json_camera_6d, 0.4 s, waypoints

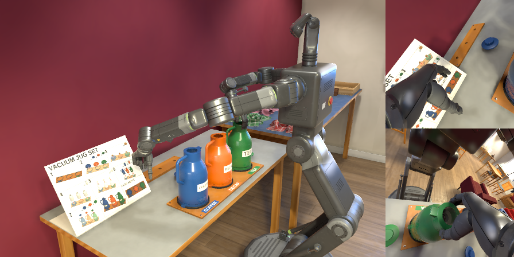R 249 -20 1750, 3 94 33, 41 29 -87, 68, tips 15 6 124, 24 89 125, 6 90 125, -10 40 65, -21 39 59. L -202 188 1447, 3 94 33, 41 29 -87, 92, tips 15 6 125, 23 -101 125, 6 -100 125, -10 -41 66, -21 -39 59. Base. Camera 811, -2 -94 -33
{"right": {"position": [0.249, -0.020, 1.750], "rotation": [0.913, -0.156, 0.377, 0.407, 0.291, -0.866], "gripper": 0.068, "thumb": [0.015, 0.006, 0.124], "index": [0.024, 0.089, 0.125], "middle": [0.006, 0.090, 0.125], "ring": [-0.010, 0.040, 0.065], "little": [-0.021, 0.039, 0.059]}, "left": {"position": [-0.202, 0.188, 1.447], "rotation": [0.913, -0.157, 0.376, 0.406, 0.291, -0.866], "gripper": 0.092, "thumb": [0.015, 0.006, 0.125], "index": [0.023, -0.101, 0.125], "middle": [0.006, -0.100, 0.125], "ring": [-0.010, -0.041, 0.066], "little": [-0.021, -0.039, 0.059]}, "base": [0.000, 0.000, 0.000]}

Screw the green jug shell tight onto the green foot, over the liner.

{"right": {"position": [0.249, -0.019, 1.751], "rotation": [0.987, -0.074, 0.141, 0.158, 0.322, -0.933], "gripper": 0.052, "thumb": [0.019, 0.052, 0.113], "index": [0.022, 0.063, 0.123], "middle": [0.006, 0.065, 0.120], "ring": [-0.010, 0.040, 0.061], "little": [-0.020, 0.040, 0.055]}, "left": {"position": [-0.202, 0.188, 1.447], "rotation": [0.914, -0.157, 0.375, 0.406, 0.290, -0.867], "gripper": 0.092, "thumb": [0.015, 0.007, 0.124], "index": [0.023, -0.100, 0.126], "middle": [0.006, -0.101, 0.125], "ring": [-0.010, -0.041, 0.065], "little": [-0.021, -0.040, 0.059]}, "base": [0.000, 0.000, 0.000]}
